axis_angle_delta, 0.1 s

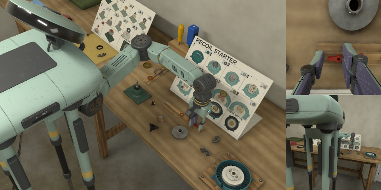R 590 -306 35, 0 0 -100, 0 100 0, 30. Base. Camera -199 -854 1163, 46 53 -71, 76 -65 0

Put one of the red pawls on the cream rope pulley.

position: 0.1 0.2 0.0
base: 0.0 0.0 0.0
